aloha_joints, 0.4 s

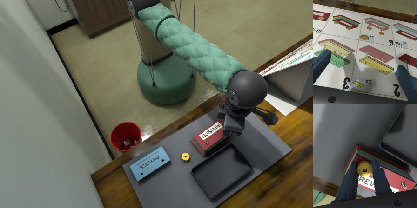R joints 29 3 -2 68 3 -96 137, 874 -261 68, 0 0 -100, 69 -72 0, 23. L joints 47 35 -55 93 55 -97 45, 806 195 246, 0 0 -100, 0 100 0, 110. Torso joints 930. Base. Camera 1020 -542 654, -51 20 -84, 50 86 -10
[0.817, 0.604, -0.962, 1.621, 0.968, -1.694, 0.787, 1.00, 0.505, 0.045, -0.029, 1.179, 0.054, -1.672, 2.386, 0.21, 0.930, 0.000, 0.000, 0.000]

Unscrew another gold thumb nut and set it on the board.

[0.819, 0.601, -0.963, 1.618, 0.967, -1.694, 0.787, 1.00, 0.512, 0.090, -0.101, 1.163, 0.128, -1.659, 2.102, 0.15, 0.930, 0.000, 0.000, 0.000]
